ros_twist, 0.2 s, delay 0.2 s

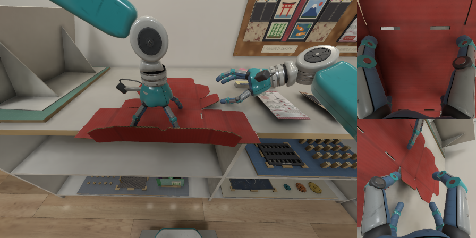R 534 -158 861, 31 82 -48, 95 -23 21, 86, tips 0 -50 123, 50 0 123, 0 50 123, -50 0 123. L 434 60 812, 0 2 -100, 74 68 1, 126, tips 0 90 112, 90 0 112, 0 -90 112, -89 0 112. Base. Head 0 42. Camera 160 1 1064, 74 0 -67, 0 -100 0

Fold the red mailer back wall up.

right_twist: {linear: {x: 0.006, y: 0.005, z: 0.006}, angular: {x: 0.04, y: -0.20, z: 0.15}}
right_gripper: {position: 0.087}
right_thumb: {thumb_x: 0.000, thumb_y: 0.000, thumb_z: 0.000}
right_index: {index_x: 0.000, index_y: 0.000, index_z: 0.000}
right_middle: {middle_x: 0.000, middle_y: 0.000, middle_z: 0.000}
right_ring: {ring_x: 0.000, ring_y: 0.000, ring_z: 0.000}
left_twist: {linear: {x: 0.001, y: 0.003, z: -0.021}, angular: {x: 0.00, y: 0.00, z: 0.00}}
left_gripper: {position: 0.126}
left_thumb: {thumb_x: 0.000, thumb_y: 0.000, thumb_z: 0.000}
left_index: {index_x: 0.000, index_y: 0.000, index_z: 0.000}
left_middle: {middle_x: 0.000, middle_y: 0.000, middle_z: 0.000}
left_ring: {ring_x: 0.000, ring_y: 0.000, ring_z: 0.000}
cmd_vel: {linear: {x: 0.000, y: 0.000}, angular: {z: 0.00}}
head: {pan: 0.00, tilt: 0.00}
